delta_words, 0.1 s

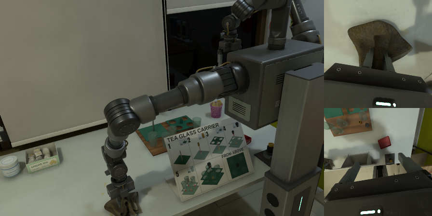R 325 423 1329, -1 100 0, 87 1 49, 110. L -233 886 850, -1 100 2, 86 -1 52, 25. Base. Camera 913, -3 44 90, 100 7 0

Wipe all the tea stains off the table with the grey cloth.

R right 1 down 1 L left 52 down 16 near 28 tipnear 1 close 9 B500500500
